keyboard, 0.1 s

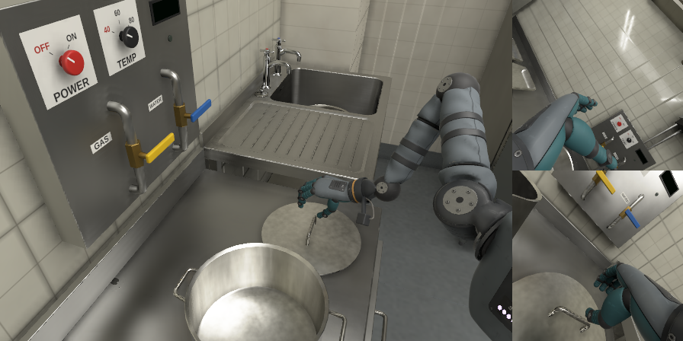R 153 676 751, -31 90 29, -84 -41 35, 42, tips 15 18 124, 21 76 126, 4 75 125, -13 76 122, -27 78 109. L 255 208 162, -53 -17 83, 84 3 54, 96, tips 15 12 123, 21 -106 124, 4 -106 125, -13 -107 122, -28 -104 102. Camera 794, 0 59 81, 100 0 0

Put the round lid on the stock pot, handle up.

R> d6 f8 s1 k1 q1 x1
